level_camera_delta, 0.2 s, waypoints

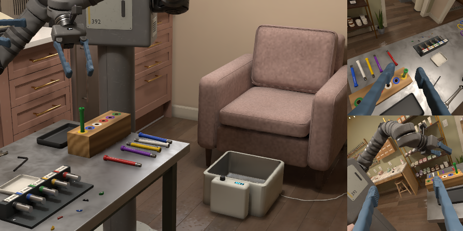R -529 359 1916, 99 7 -15, -16 32 -93, 124. L -275 423 1655, 31 66 -68, -90 -1 -43, 48. Camera 668, 0 32 95, 100 -1 0

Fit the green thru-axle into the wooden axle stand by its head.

done
